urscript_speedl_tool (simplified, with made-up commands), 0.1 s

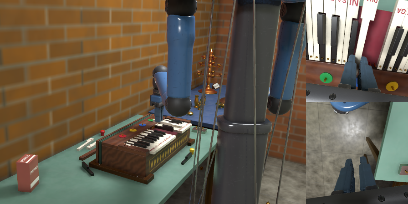R 462 491 1623, 0 100 0, -98 0 20, 15. L 48 513 1546, 0 100 0, -49 0 -87, 10. Base. Camera 677, 1 27 96, 100 -4 0

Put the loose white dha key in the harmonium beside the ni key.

right: speedl(in_tool([0.000, 0.000, 0.000, 0.00, 0.00, 0.00]), a=5)
right: rq_move(215)
left: speedl(in_tool([0.000, 0.000, 0.004, 0.00, 0.00, 0.00]), a=5)
left: rq_move(255)
set_base([0.000, 0.000, 0.00])
